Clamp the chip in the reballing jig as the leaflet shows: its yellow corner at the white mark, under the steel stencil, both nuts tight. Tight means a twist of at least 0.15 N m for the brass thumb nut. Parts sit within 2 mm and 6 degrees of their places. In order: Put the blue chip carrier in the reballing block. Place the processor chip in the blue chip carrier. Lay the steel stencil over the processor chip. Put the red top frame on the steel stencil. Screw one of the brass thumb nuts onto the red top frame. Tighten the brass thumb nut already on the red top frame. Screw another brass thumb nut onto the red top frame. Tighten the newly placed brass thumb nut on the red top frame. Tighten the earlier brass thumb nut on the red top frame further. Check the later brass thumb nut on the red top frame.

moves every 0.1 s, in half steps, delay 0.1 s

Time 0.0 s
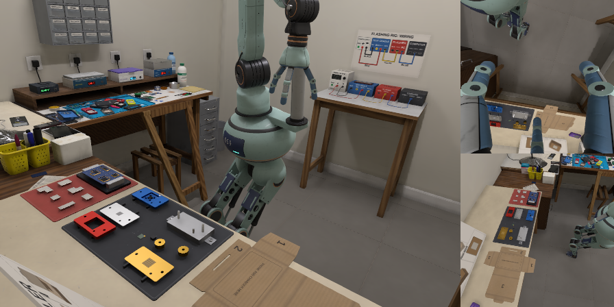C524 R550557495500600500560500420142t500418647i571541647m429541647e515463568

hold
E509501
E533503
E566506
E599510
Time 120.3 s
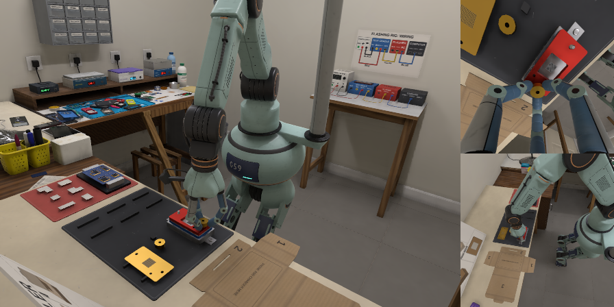C524 R489617405500600500551500586020t500483646i516509646m485509646e505490461

R500500500500564500500t500507497m509494496
R500500500500590500500
R500500500500600500500
R502500501500602500500
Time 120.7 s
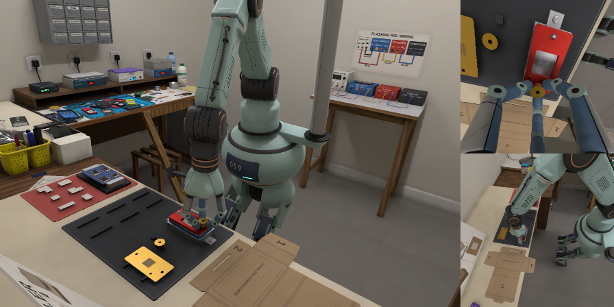C524 R489617405500600500584500555020t500483646i516508646m485509646e505490461

R500500500500604500500
R500500500500604500500
R500500500500606500500
R500500500500604500500i489496495m508494496
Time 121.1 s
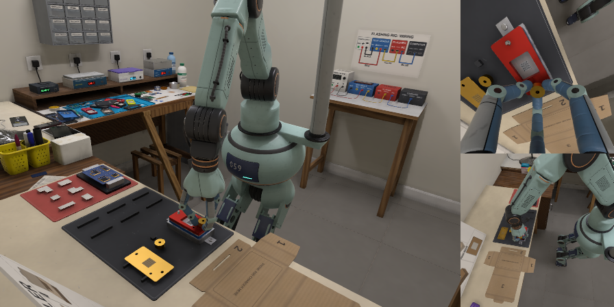C524 R489617405500600500598500481020t500482646i516508646m485509646e505490461

R500500500500602500500
R500500500498604499500
R501500498498604499500
R501500498500604500500
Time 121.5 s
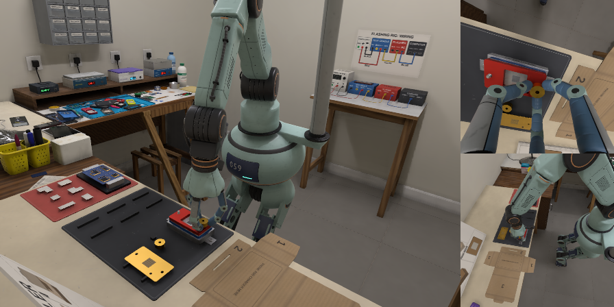C524 R489617405500600500556500417020t500482646i516509646m485508646e505490462

R501500498500604500500
R501498498500602500500
R501498498500602500500
R501500498500604500500
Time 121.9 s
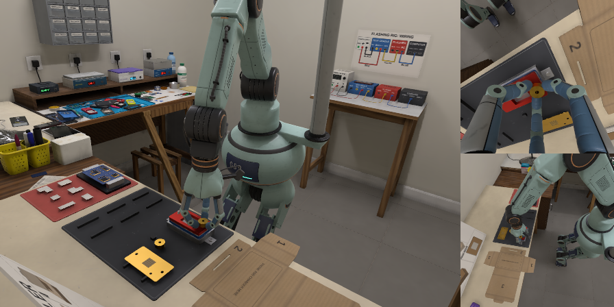C524 R490617405500600500481500402020t500482646i515508646m484508646e505490461

R501498498500606500500i491496496
R501498498498604499500
R500498500498604499500
R500498500500604500500
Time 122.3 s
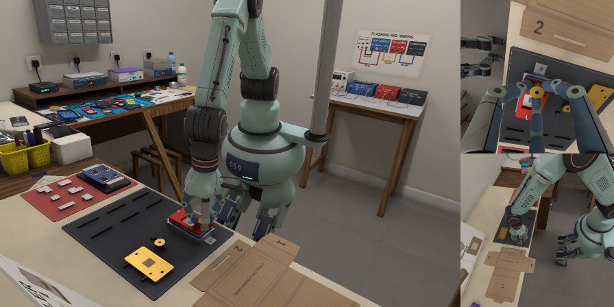C524 R490617405500600500417500444020t500482646i515509646m484508646e505490461

R500498500500604500500
R500498500500604500500
R500498500500604500500i492494496m510494495
R498498499500604500500
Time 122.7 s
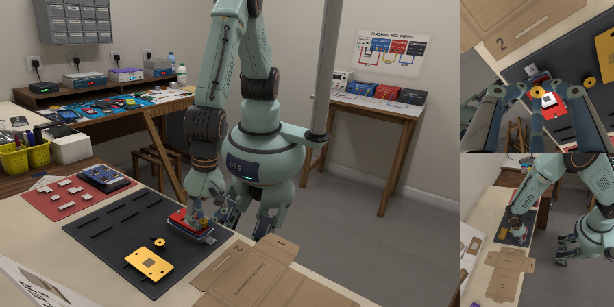C524 R490617405500600500402500519020t500482646i515509646m484508646e505490462

R500498500500604500500
R501498498499604502500
R501500498499604502500
R500498500500598500500
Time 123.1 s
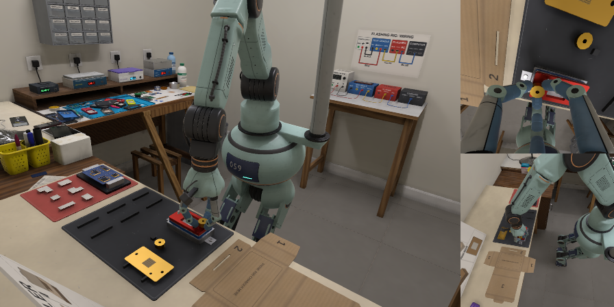C524 R490617405500600500444500583020t500483646i516508646m484509646e505490462

R500498500500574500500
R500500500500548500500
R500500500500524500500i490495495
hold
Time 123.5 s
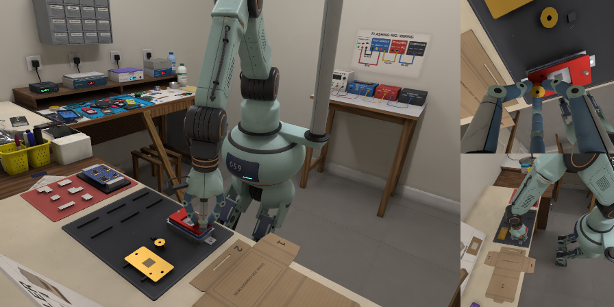C524 R490617405500600500497500600020t500483646i516508646m485509646e505490462

hold
Rt500506497i492497496m507495496
Rt500502499i497499499m502498499
Rt500499500i501500500m499501500
Rt500497500i503501500m497502500
Rt500495500i504502500m496502500
